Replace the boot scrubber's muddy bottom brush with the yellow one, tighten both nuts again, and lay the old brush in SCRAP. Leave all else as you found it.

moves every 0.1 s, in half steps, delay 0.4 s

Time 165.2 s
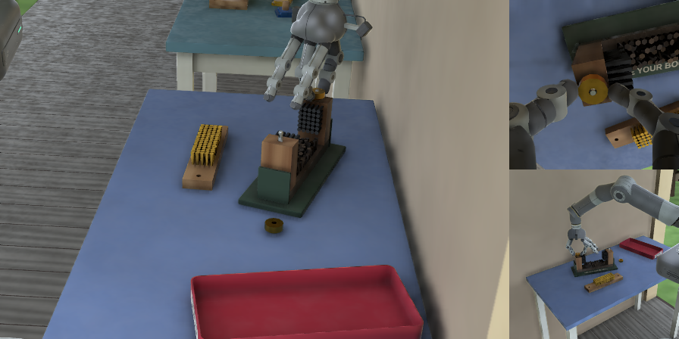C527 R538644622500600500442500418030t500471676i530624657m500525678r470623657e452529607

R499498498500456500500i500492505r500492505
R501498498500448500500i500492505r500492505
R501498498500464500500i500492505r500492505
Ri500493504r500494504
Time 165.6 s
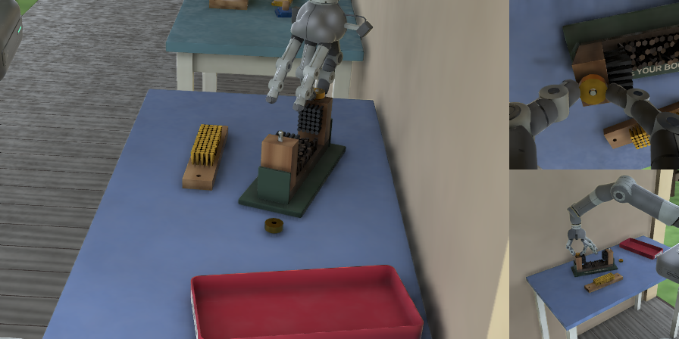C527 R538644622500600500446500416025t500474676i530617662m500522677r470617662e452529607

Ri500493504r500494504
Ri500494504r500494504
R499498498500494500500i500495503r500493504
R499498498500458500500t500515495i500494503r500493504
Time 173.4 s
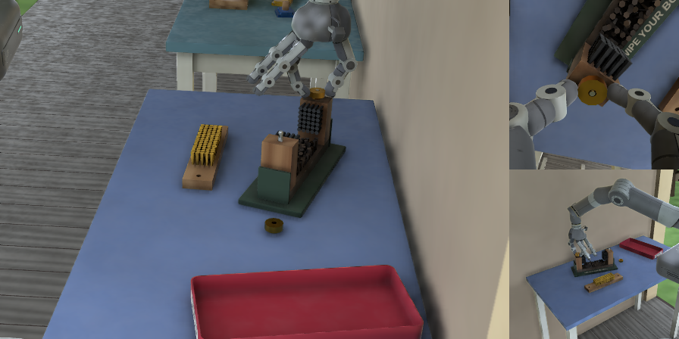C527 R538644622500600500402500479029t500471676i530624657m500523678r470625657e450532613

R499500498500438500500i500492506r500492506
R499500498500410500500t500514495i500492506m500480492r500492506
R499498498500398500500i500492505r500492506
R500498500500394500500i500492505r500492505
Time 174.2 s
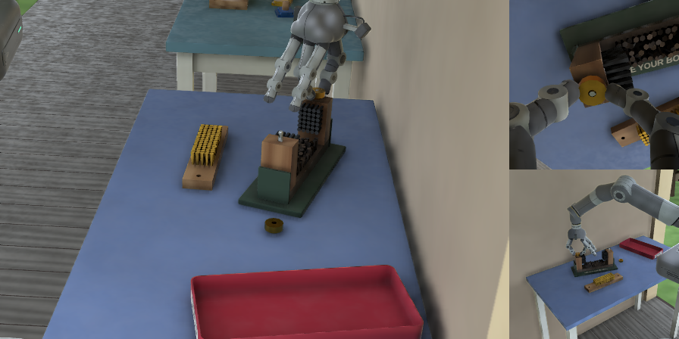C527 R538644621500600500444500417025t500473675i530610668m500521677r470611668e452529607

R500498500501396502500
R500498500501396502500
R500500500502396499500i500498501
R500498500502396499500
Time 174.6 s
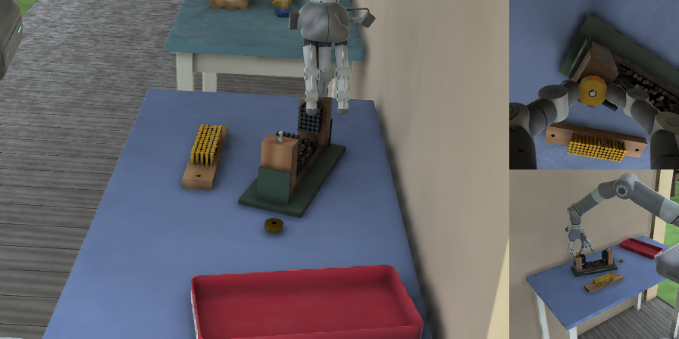C527 R539644621500600499522499402024t500473675i530600674m500521677r470602674e455527601

R500498500500396500500
R500500500500396500500
R500498500500394500500
R500498500500396500500
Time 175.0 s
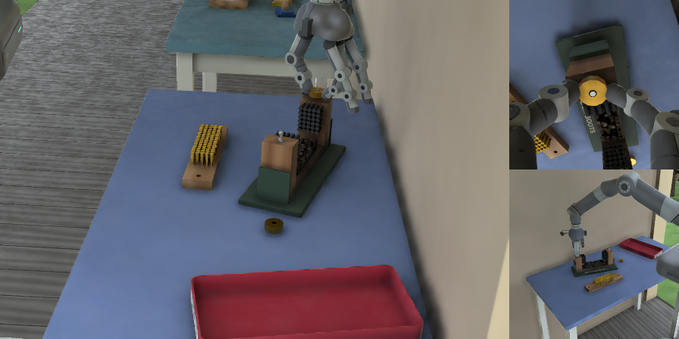C527 R539644622500600500585500448024t500474675i530596676m500521677r470600675e458526594

R500500500500396500500
R498500501500396500500
R498500501498396501500
R498500501498394501500
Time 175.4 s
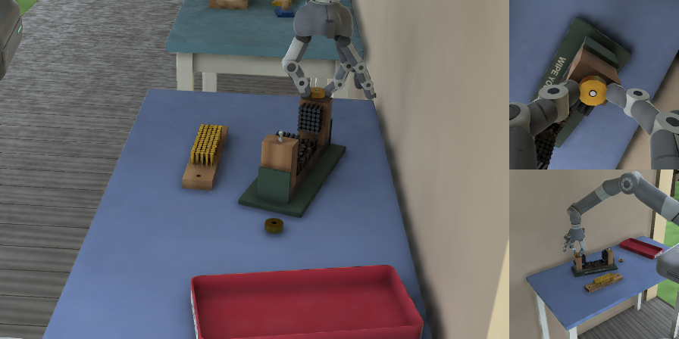C527 R539644622500600500597500526024t500474675i530595676m500521677r470600675e460526587

R498498501500396500500
R498500501501396502500
R498500499500396500500
R499498498500396500500
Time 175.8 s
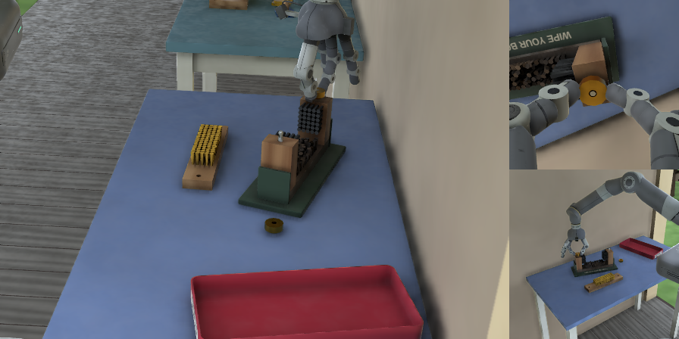C527 R539644622500600500548500588024t500474676i530595676m500521677r470600675e462527582

R499498498500396500500
R499500498500400500500
R499500498500402500500
R499500498500404500500
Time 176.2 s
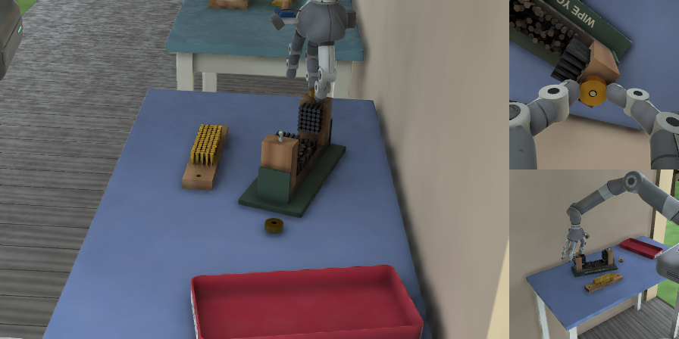C527 R538644622500600500470500595024t500474676i530595676m500521677r470600675e464528576

R500500500500434500500
R500498500500474500500
hold
hold
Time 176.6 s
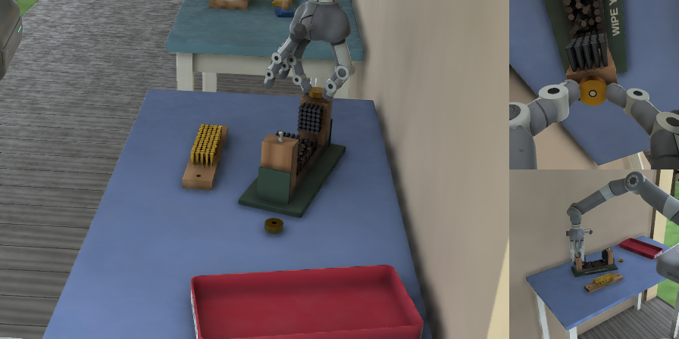C527 R538644622500600500412500547024t500474676i530595676m500521677r470600675e466530572

Rt500508497m500488496
Rt500501500m500498500
Rt500499500m500501500
R498500501500506500500t500498500m500502500
R498500501500542500500t500497500m500503500e499498502
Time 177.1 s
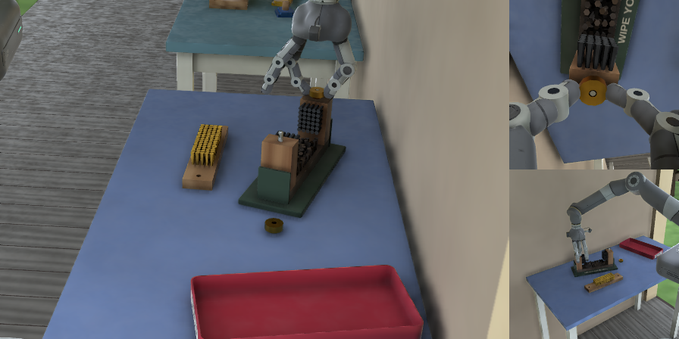C527 R538644622500600500404500528025t500474676i530595676m500522677r470600675e466530570

R500500500500582500500t500495500i500505497m500506500r500505497
R500500500500600500500t500495500i500517491r500514491
R501500502500604500500t500497500i500517490m500504500r500519487
R502500499500604500500t500499500i500516490
R502500499500604500500i500514490r500512491
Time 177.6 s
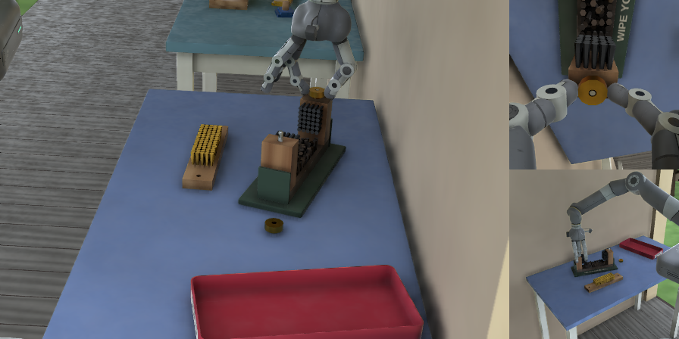C527 R538644622500600500409500541030t500471676i530595676m500524678r470600675e466530570

R500500500500604500500i500511491m500501500r500507494
R500500500500604500500i500507494r500505496
R500500500500604500500
R502500499500604500500r500504497
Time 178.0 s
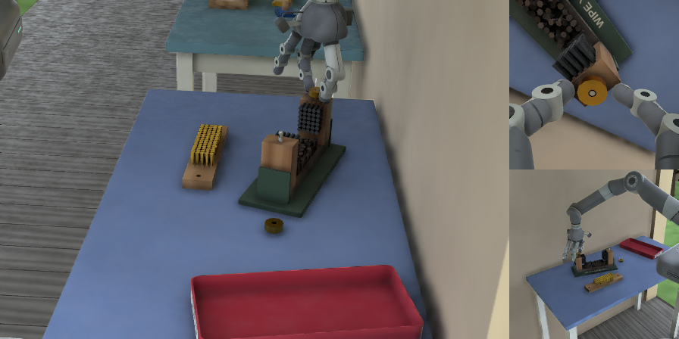C527 R538644622500600500465500594040t500467676i530613667m500530678r470617664e465528575

R502500499500604500500i500501499r500502498
R500500500500604500500
R499498498500604500500
R501498498500604500500
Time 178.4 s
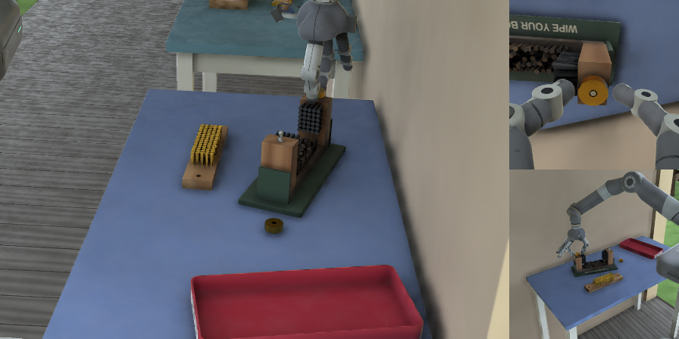C527 R539644622500600500543500590040t500467676i530624658m500530678r470623659e463527581

R499500498500606500500
R499500498500608500500e491498521
R499500498500610500500
R499500498500610500500
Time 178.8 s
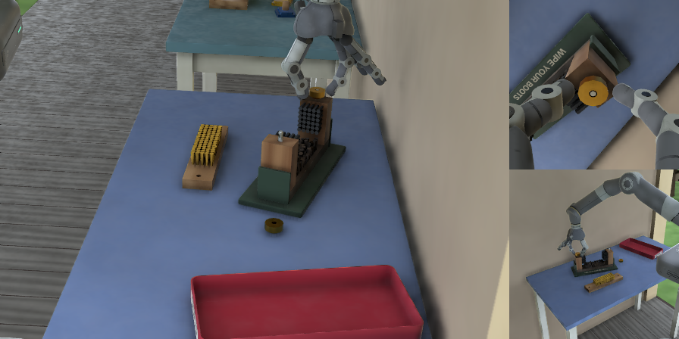C527 R539644622500600500595500531041t500467676i530624657m500531678r470625657e460526587

R498500501499608498500
R498500501499608498500
R498500499500608500500
R499500498500610500500
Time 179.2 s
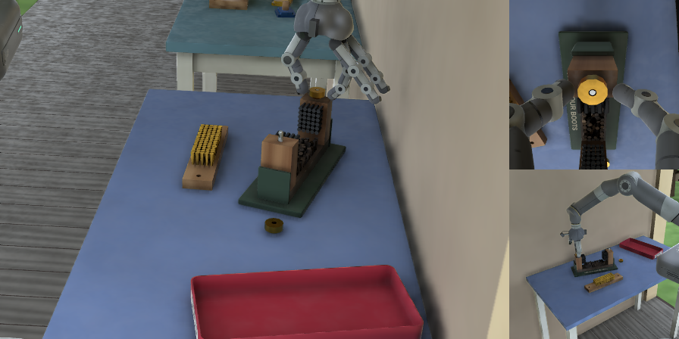C527 R539644621500600500587500450041t500467676i530625657m500531678r470625657e458526592

R500500500500610500500
R498500501500608500500
R498500501500608500500
R498500501500608500500
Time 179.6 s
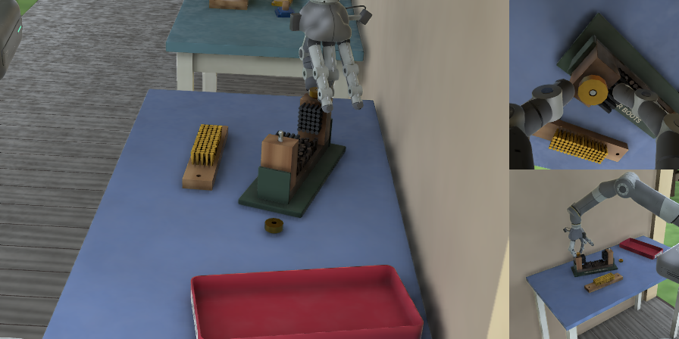C527 R538644621500600500521500402041t500467676i530625657m500531678r470625657e455527599

R498502501500608500500
R498502501498600501500
R501500502498562501500
R502500499500520500500
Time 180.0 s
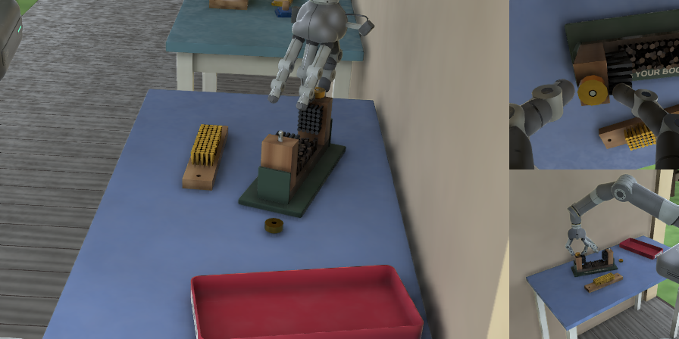C527 R538644621500600500440500420041t500467676i530625657m500531678r470625657e452529606

R499500498
hold
Rt500505500m500496500
Rt500507500m500494500
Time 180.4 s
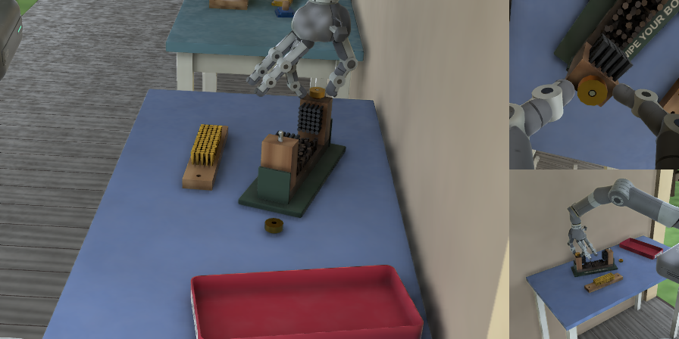C527 R538644622500600500403500476041t500467676i530625657m500531678r470625657e450532613

R499500498t500504499i500498501m500494499r500498501
Rt500501500i500501500m500498500r500500499
Rm500496501r500501499
hold
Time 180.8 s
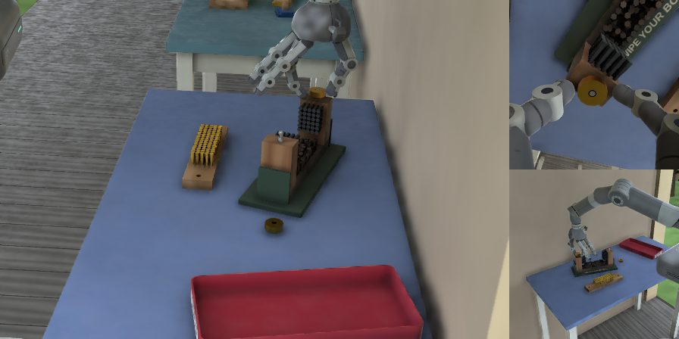C527 R538644622500600500403500477039t500467676i530625657m500530678r470625657e450532613

R499500498500498500500m500499500
R499500498500486500500t500507498i500497503m500492497r500497503
R499500498500470500500t500513496i500493506m500484493r500493506
R499498498500440500500t500516495i500493506m500480492r500493506
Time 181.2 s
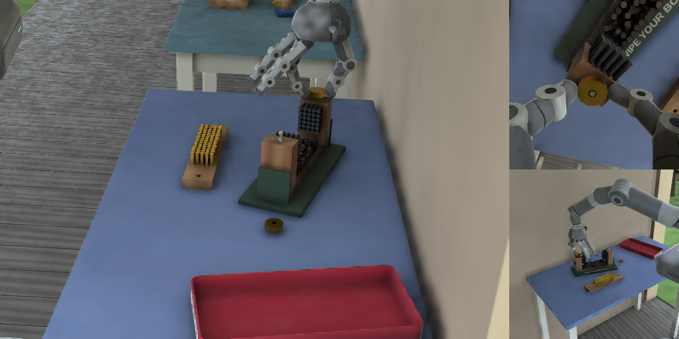C527 R538644622500600500403500476031t500470676i530625657m500525678r470624657e450532613

R500498500500410500500i500492506r500492506
R500498500500396500500t500516495i500492506r500492506
R500498500500394500500i500492506r500492506
R500498500500396500500i500492505r500492505
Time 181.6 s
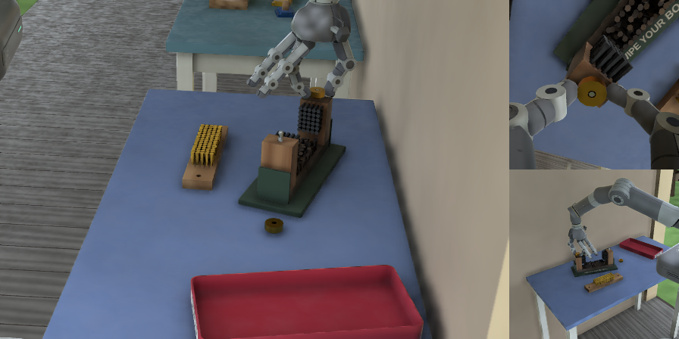C527 R538644621500600500406500465027t500471676i530622659m500522677r470622659e450531612

R499498498500396500500t500515495i500492505m500481493r500492505
R499498498500394500500i500492505r500492505
R499498498500394500500i500492505r500492505
R498498499500396500500i500492504r500492504
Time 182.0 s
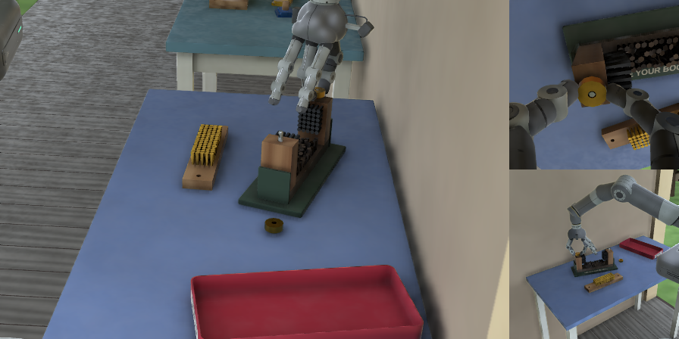C527 R539644621500600500454500411025t500472676i530613666m500521677r470613666e453528605

R498498501500396500500e515494461
R499498498501394502500i500495502r500496502
R499498498501394502500i500496502r500497501
R500498500500396500500
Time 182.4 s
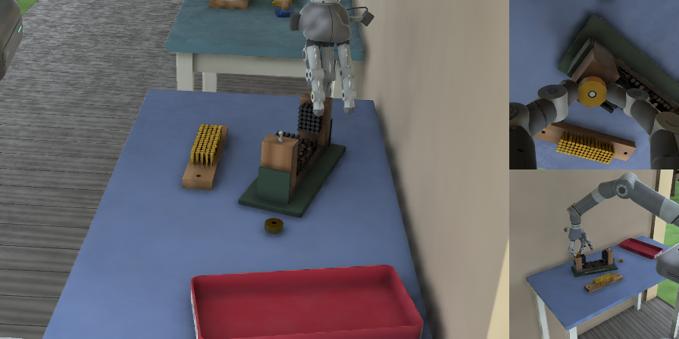C527 R539644621500600500533499405025t500472676i530603672m500521677r470603673e455527599

R499498498500396500500
R499498498500394500500
R499498498500396500500
R499498498500396500500
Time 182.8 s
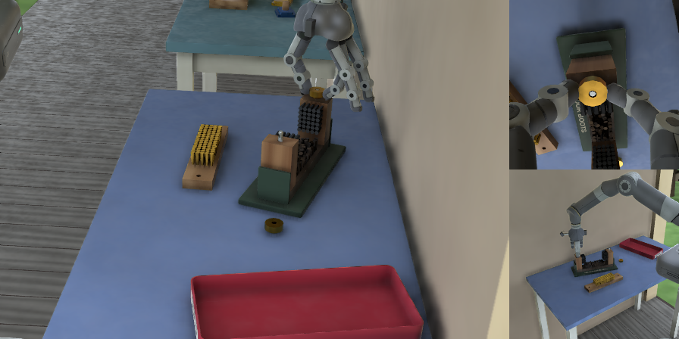C527 R539644622500600500591500458025t500473675i530596676m500522677r470597676e459526591

R498498499500396500500
R499498498500396500500
R499498498498396501500
R499498498498396501500
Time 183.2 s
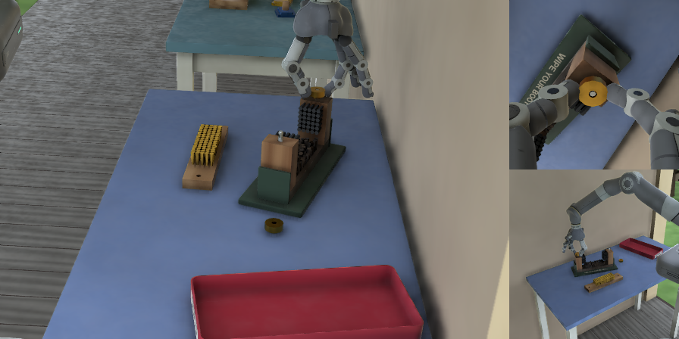C527 R539644622501600500593499536025t500473675i530594677m500522677r470595676e461526585

R499498498500396500500
R499498498500396500500
R499498498498396501500
R499498498498394501500
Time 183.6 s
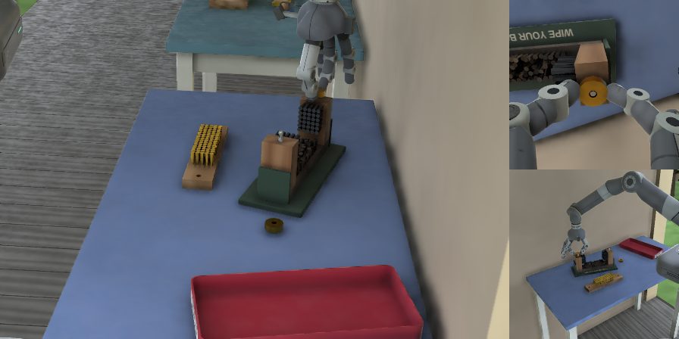C527 R539644622501600500538500592025t500473675i530594677m500522677r470595676e463527580

R498498499500396500500
R499498498500398500500
R499498498500404500500
R499498498500440500500
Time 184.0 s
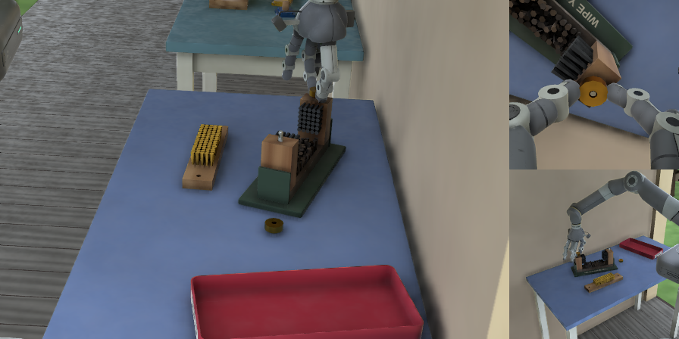C527 R538644622500600500460500592025t500474675i530594677m500522677r470595676e465528574

R498498501500478500500
hold
hold
Rt500511496m500484494
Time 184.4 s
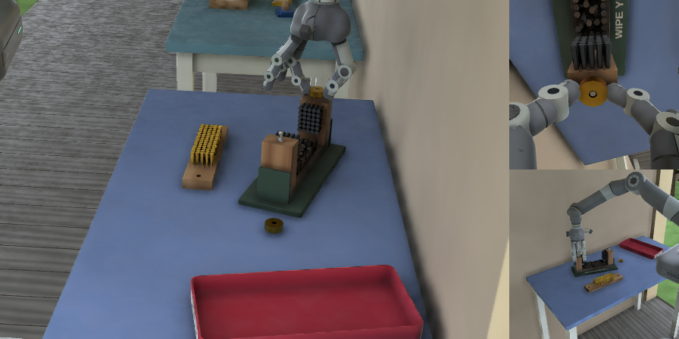C527 R538644622500600500407500537025t500473675i530594677m500522677r470595676e466530570

Rt500504499m500494498
Rt500499500m500501500
R499498498500506500500t500498500m500502500
R500500500500542500500t500497500m500503500
R500500500500582500500t500497500m500504500
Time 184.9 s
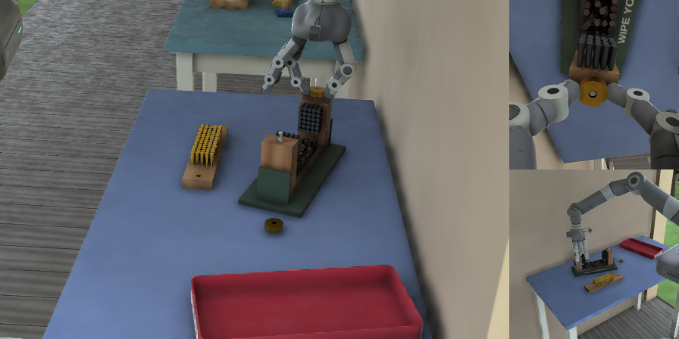C527 R538644622500600500404500528025t500473675i530594677m500522677r470595676e467531570

R501498502498598501500t500495500i500514493m500507500r500513493
R501500502498600501500t500498500i500519489m500505500r500520489
R500500500500600500500i500522486r500520488
R502500499499602498500i500515489r500516489e493492514
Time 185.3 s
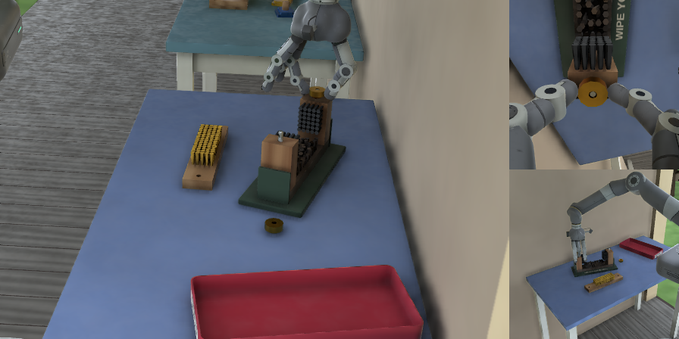C527 R538644622500600501413500549032t500470676i530594677m500525678r470595676e466530570

R502498499500604500500i500511491r500511492
R500500500500604500500i500507494r500507494
R502500499500604500500
R500500500500604500500r500502498
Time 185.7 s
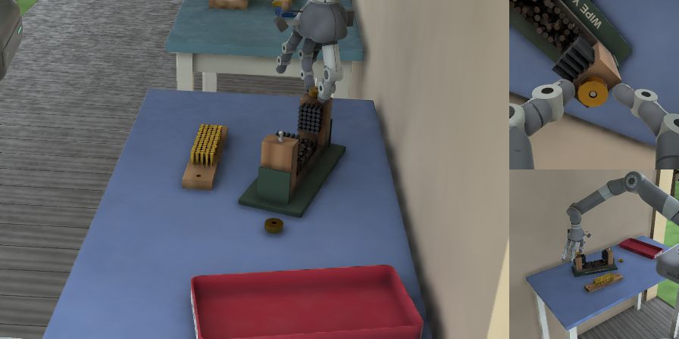C527 R538644622500600500472500596040t500467676i530615665m500530678r470615665e465528575

R502500499500604500500i500501499r500505496
R501500498500604500500
R499498498500604500500r500503497
R499498498499604498500i500501500
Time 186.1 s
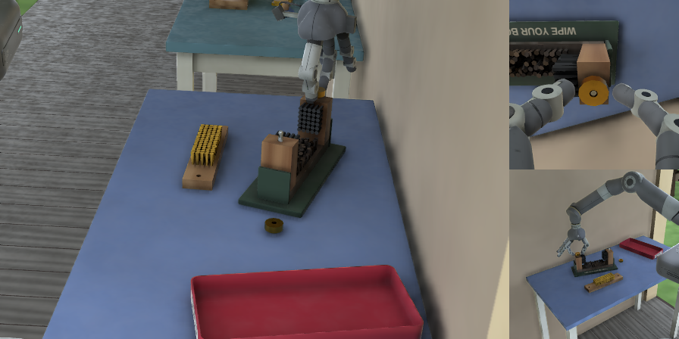C527 R539644622500600500550500587040t500467676i530623658m500530678r470621661e463527580

R500500500499606498500
R500500500500608500500
R499500498500610500500
R499500498502610499500
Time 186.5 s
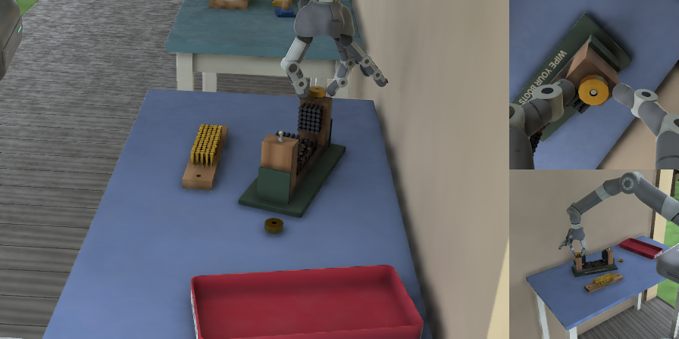C527 R539644621500600500597500524040t500467676i530624657m500530678r470625657e461526585

R498498499500608500500
R498498499500608500500
R498500501500608500500
R498502501500608500500
